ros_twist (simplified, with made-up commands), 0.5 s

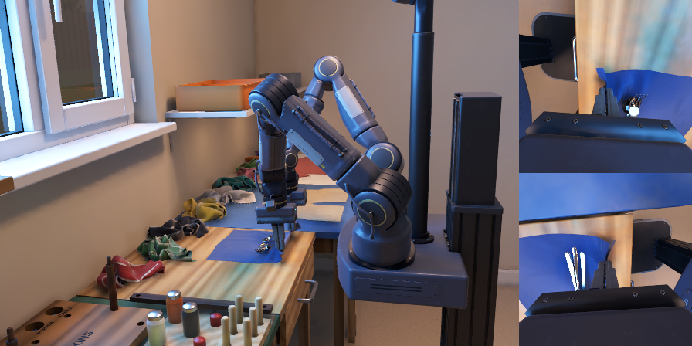R 349 -185 806, -8 0 -100, -100 1 8, 2. L 352 -22 804, -7 1 -100, 100 0 -7, 2. Base. Camera 44 1354 1353, 25 -94 -23, -97 -25 -4

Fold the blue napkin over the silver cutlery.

right_twist: {linear: {x: 0.004, y: 0.001, z: 0.005}, angular: {x: 0.00, y: 0.03, z: 0.00}}
right_gripper: {position: 0.000}
left_twist: {linear: {x: 0.003, y: -0.001, z: 0.006}, angular: {x: 0.00, y: 0.03, z: 0.00}}
left_gripper: {position: 0.006}
cmd_vel: {linear: {x: 0.000, y: 0.000}, angular: {z: 0.000}}
